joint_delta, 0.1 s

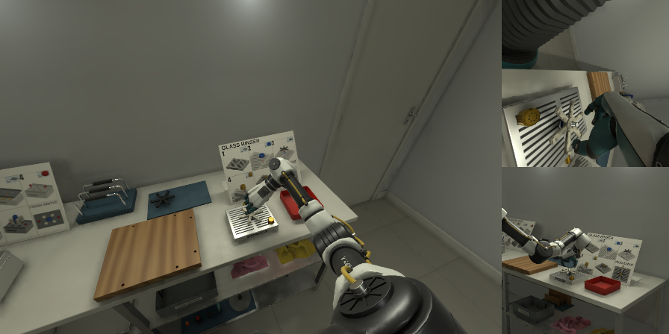R joints 26 38 77 80 -94 -114, 500 -375 93, 46 12 -88, -24 97 0, 34, tips 15 13 124, 15 81 126, 7 44 74, -10 40 66, -22 40 59. Torso joints 447. Base. Head -36 36. Camera 63 -56 705, 66 -47 -59, -58 -81 0

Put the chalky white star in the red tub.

R499500501502506496499t500500500i500500500m500500500r500500500l501499501 B500500500 E501500
